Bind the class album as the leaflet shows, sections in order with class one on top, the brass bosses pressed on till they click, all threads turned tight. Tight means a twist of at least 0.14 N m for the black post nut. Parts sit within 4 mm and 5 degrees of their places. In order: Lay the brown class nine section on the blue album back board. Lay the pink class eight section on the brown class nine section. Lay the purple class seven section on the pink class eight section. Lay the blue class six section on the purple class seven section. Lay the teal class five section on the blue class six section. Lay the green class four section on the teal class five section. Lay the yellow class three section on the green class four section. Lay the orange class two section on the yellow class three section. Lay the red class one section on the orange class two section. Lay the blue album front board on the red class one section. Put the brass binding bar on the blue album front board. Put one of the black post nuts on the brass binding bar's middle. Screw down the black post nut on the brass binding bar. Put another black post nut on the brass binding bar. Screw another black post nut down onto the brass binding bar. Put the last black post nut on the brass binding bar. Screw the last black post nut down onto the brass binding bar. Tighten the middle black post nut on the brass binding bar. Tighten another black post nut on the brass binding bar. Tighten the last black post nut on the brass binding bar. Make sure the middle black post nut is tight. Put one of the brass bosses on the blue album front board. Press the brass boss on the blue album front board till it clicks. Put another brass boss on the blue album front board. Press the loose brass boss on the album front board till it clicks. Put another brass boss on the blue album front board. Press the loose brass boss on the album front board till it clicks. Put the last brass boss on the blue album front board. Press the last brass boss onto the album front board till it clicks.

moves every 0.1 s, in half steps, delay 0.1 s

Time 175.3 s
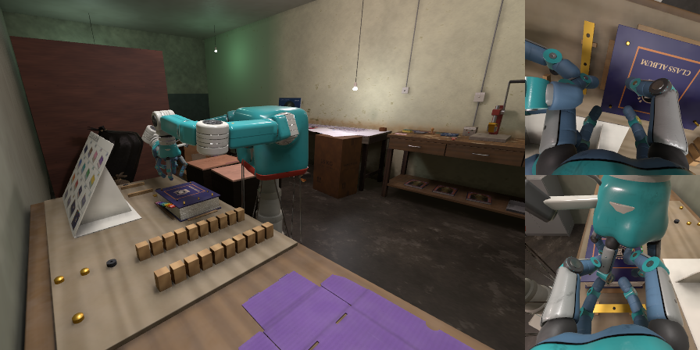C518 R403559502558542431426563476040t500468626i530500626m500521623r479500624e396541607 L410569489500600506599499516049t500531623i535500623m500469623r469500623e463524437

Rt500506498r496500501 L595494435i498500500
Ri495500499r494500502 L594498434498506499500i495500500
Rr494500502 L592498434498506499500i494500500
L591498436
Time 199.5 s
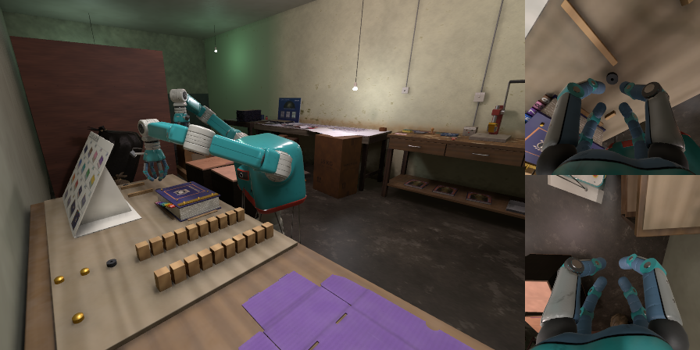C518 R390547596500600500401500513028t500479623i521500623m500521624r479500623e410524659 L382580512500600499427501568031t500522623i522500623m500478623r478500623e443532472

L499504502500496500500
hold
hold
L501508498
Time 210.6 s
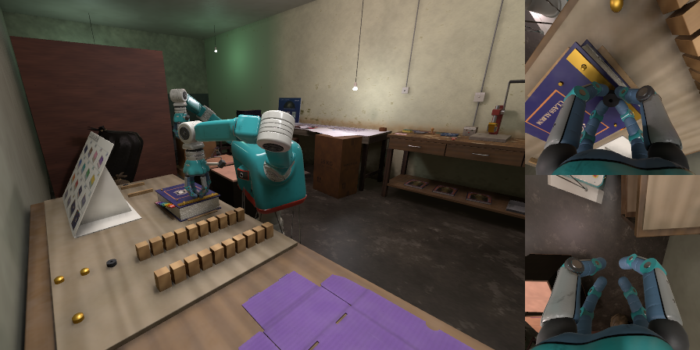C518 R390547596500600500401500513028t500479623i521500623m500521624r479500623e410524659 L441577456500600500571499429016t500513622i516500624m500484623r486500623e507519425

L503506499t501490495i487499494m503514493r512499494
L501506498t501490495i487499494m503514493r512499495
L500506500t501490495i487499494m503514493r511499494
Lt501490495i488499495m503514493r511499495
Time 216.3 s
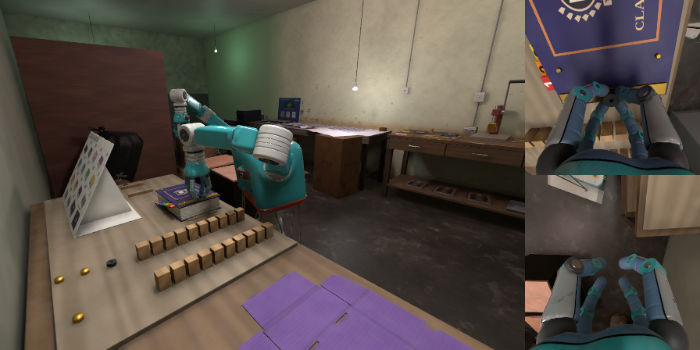C518 R390547596500600500401500513028t500479623i521500623m500521624r479500623e410524659 L441578456500600500530500595015t500514622i516500624m500485622r487500623e504528421

L502498496497614501500t501483490i480499489m504522487r522498486
L502498496500612500500t501483490i480499489m504522487r522498486e501504498
L503498499500612500500t501483490i480499489m504522487r522498486
L503498499500612500500t501483490i480499489m504522487r522498486
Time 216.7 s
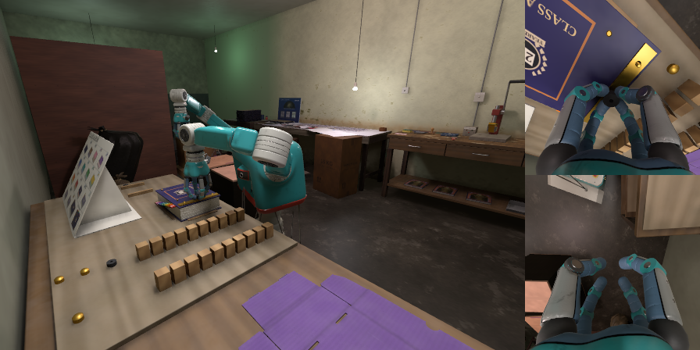C518 R390547596500600500401500513028t500479623i521500623m500521624r479500623e410524659 L441578456500600500590500544015t500513622i516500624m500485623r487500622e504529420

L503498499500606500500t501487493i485499492m502517490r517499490
L503496499498570499500t500496498i495500498m501506497r506500497
Lt500501500i501500500m500500499r499500500
L502494501500466500500t500503500i502500500m500499500r498500500e503492503
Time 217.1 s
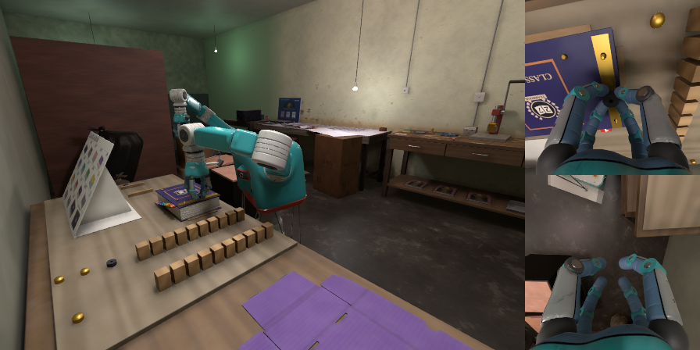C518 R390547596500600500401500513028t500479623i521500623m500521624r479500623e410524659 L441578455500600500597500475016t500513622i516500624m500483623r486500623e504531420

L502494501500416500500t500504500i503500500m500498500r497500500
L502494501500392500500t500504500i503500500m500498500r497500500
L502494501500386500500
L499494502500388500500m500499500r498500500e502486505
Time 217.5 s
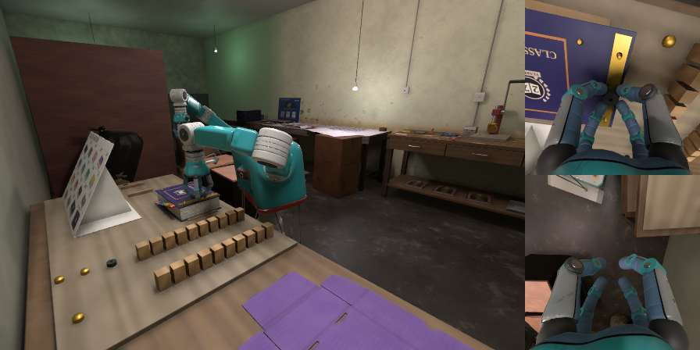C518 R390547596500600500401500513028t500479623i521500623m500521624r479500623e410524659 L441578456501600500597500523023t500517623i519500624m500481623r483500623e504530420

L499494502500388500500t500501500i501500499r498500500
L502494501500388500500i500500499r498500500
L502498501500386500500t500501500
L502498501500386500500
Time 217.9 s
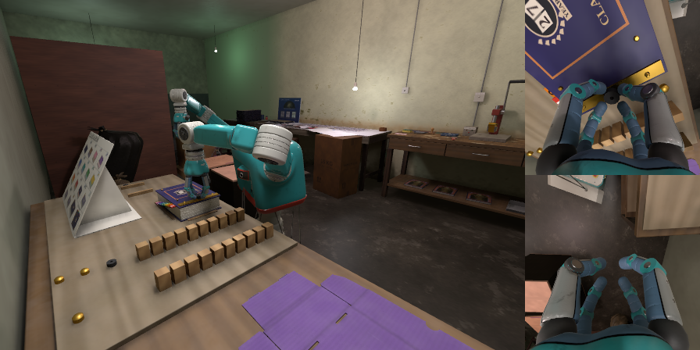C518 R390547596500600500401500513028t500479623i521500623m500521624r479500623e410524659 L441577456501600500549500587026t500519623i520500623m500480623r481500623e504528421

L502496501500388500500e502490505
L502496501500388500500
L502496501498386499500
L502498501498388499500
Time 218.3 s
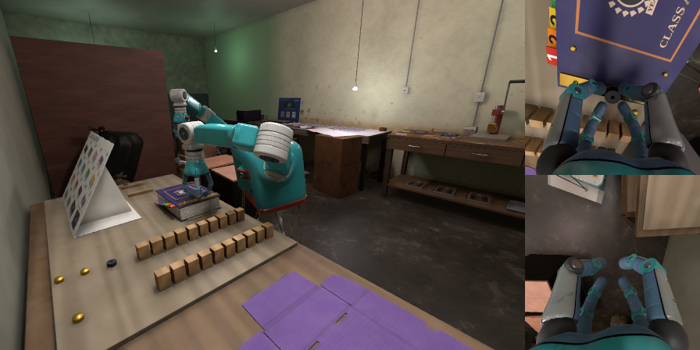C518 R390547596500600500401500513028t500479623i521500623m500521624r479500623e410524659 L441577456500600500469500595026t500520623i520500623m500480623r480500623e505526422

L500498500500388500500e502490505
L502498501500386500500
L502496501500386500500
L502498501500388500500
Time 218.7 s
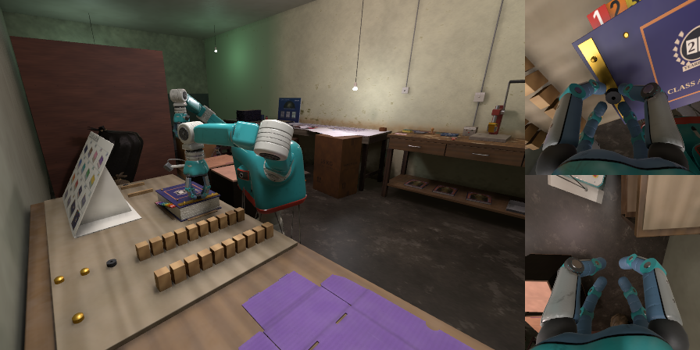C518 R390547596500600500401500513028t500479623i521500623m500521624r479500623e410524659 L441577456500600500408501540026t500520623i520500623m500480623r480500623e505525422

L500498500500388500500e502490505
L502498501498388499500
L502496501498390499500
L502498501500388500500
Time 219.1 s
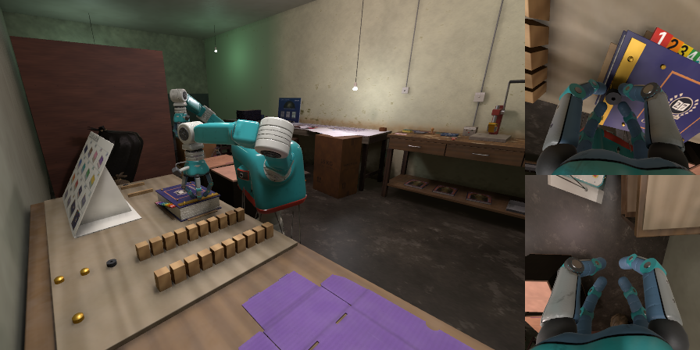C518 R390547596500600500401500513028t500479623i521500623m500521624r479500623e410524659 L441577456501600500409500460026t500520623i520500623m500480623r480500623e506523423

L500498500500386500500e505490504
L502498501500386500500
L502496501500388500500
L502498501500388500500e502490505
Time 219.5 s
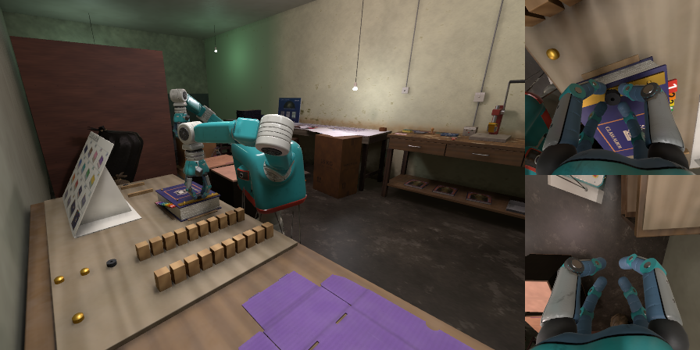C518 R390547596500600500401500513028t500479623i521500623m500521624r479500623e410524659 L441577456500600500469500405026t500520623i520500623m500480623r480500623e506522424

L502496501500386500500
L501496503500388500500
L502498501500396500500t500497500i496500500m500504500r504500500
L500502500500434500500t500496501i495500500m500505500r505500500
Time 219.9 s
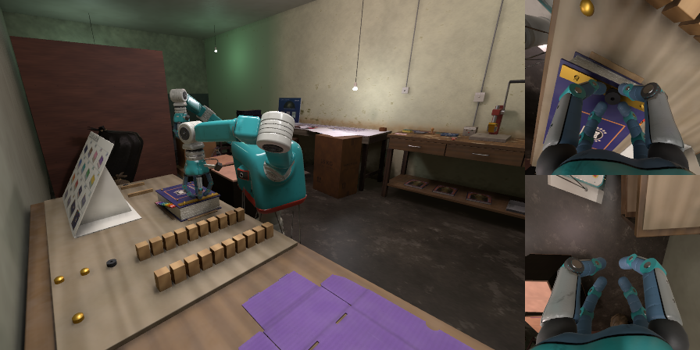C518 R390547596500600500401500513028t500479623i521500623m500521624r479500623e410524659 L441577456500600500549500413026t500520623i520500623m500480623r480500623e507520425

L502504501500474500500i495500500m500505500r505500500
Lt500496500i495500500m500505500r505500500
Lt500494500i495500500m500501500r501500500
Lt500497499i495500498m500505498r505500498
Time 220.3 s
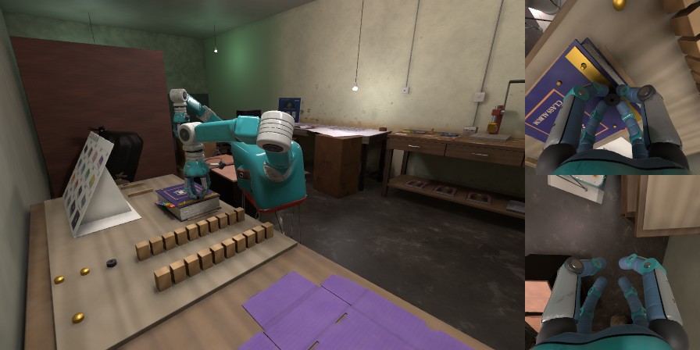C518 R390547596500600500401500513028t500479623i521500623m500521624r479500623e410524659 L441578456500600500572500431019t500516624i516500624m500483624r484500624e507520425

Lt500491495i487500493m500515492r514500492
L500500500500508500500t500486491i480500487m500523487r522500487e498494504
L502498501500546500500t500489494i484500491m500518491r517500491e499498502
L502496501500588500500t500489494i484500491m500518490r517500491
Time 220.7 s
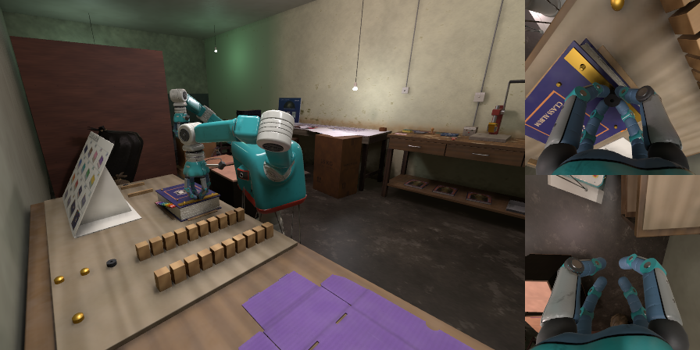C518 R390547596500600500401500513028t500479623i521500623m500521624r479500623e410524659 L441578456500600500571500429016t500514623i514500623m500485623r485500623e507519425

L502498501500608500500t500490495i485500492m500517491
L502498501500612500500
L502496501500612500500t500490494e499504497
L502496501500612500500t500489494i484500491m500518490
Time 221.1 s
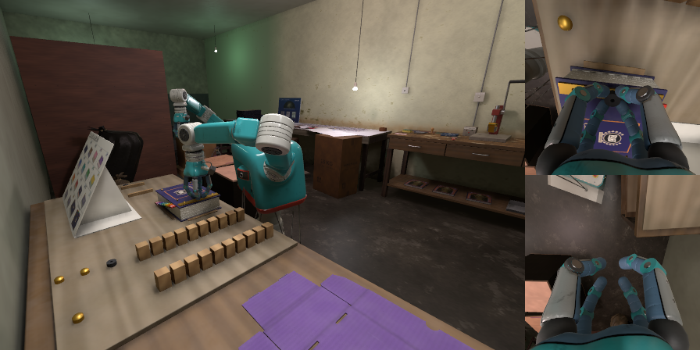C518 R390547596500600500401500513028t500479623i521500623m500521624r479500623e410524659 L441578456501600500496500400016t500514623i514500623m500485623r485500623e506521424

L502498501499610502500t500487493i482500489m500520489r520500489
L502498501499610502500t500489494i485500491m500516491r516500491
L502496501500612500500i485500492e499506497
L502496501500612500500
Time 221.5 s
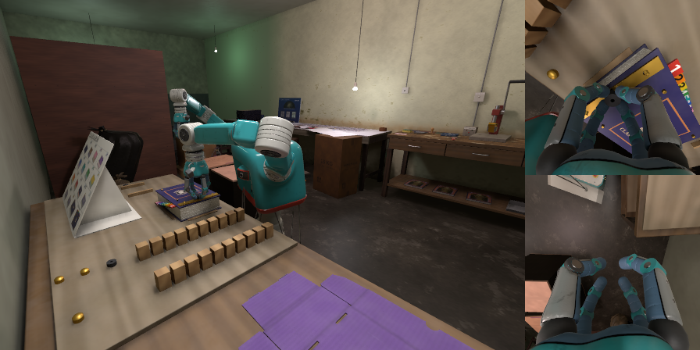C518 R390547596500600500401500513028t500479623i521500623m500521624r479500623e410524659 L441578456500600499425500434016t500514623i514500623m500485623r485500623e505523423

L504496502500612500500
L504496500500612500500e500506496
L504496500500612500500i484499491m499517491r517499491
L504496500500612500500t500487492i482499489m499519489r519499489
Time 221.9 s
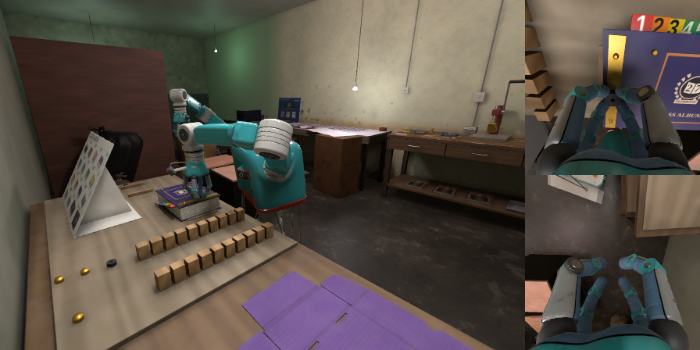C518 R390547596500600500401500513028t500479623i521500623m500521624r479500623e410524659 L441578456500600499401501511016t500515623i514500623m500485623r485500623e505524423

L504496500500612500500t500485492i480500488m499521488r521500488e501506498
L504496500500612500500t500484491i479500487m499522487r522500487
L504496500500612500500
L503496499500610500500
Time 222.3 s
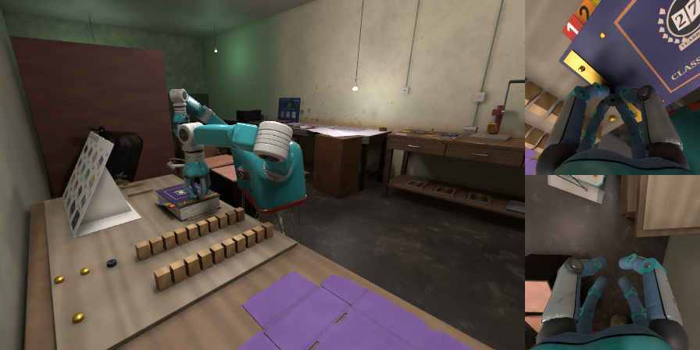C518 R390547596500600500401500513028t500479623i521500623m500521624r479500623e410524659 L441578456500600499441501581015t500515623i514500623m500486623r485500623e505526422

L504496500500612500500e501502498
L504496500500612500500
L503496499500612500500
L503496499500612500500
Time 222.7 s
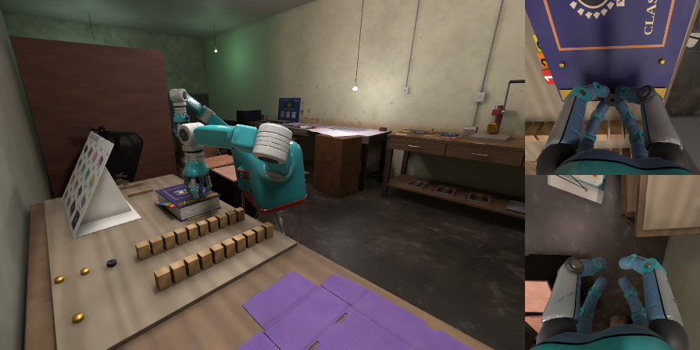C518 R390547596500600500401500513028t500479623i521500623m500521624r479500623e410524659 L441578456500600499519500598015t500514623i514500623m500485623r485500623e504527421

L503496499500612500500e501504498
L503496499500612500500
L503496499500610500500
L503496499500610500500
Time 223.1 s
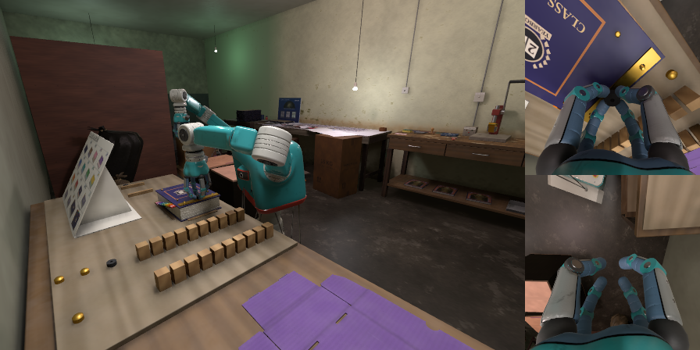C518 R390547596500600500401500513028t500479623i521500623m500521624r479500623e410524659 L441578456500600500579500561015t500514623i514500623m500485623r485500623e504529421

L503496499500612500500e501502498
L503496499500606500500t500489494i483500491m500517491r517500491
L503494499500572500500t500496498i494500497m500506497r506500497
L503494499500526500500t500501500i501500500m500499500r499500500
